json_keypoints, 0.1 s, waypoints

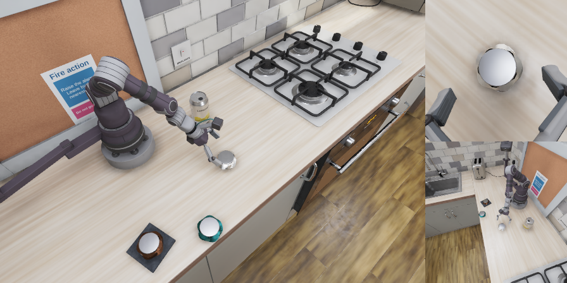R 263 171 63, 38 41 -83, 73 -68 0, 92. Camera 600 -148 671, -48 42 -77, 71 71 -5
{"arm": {"points": [216.9, 121.5, 162.3, 221.8, 209.0, 63.1, 303.5, 132.4, 62.7]}}

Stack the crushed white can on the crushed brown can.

{"arm": {"points": [222.5, 127.3, 149.9, 227.5, 214.9, 50.7, 309.2, 138.2, 50.4]}}
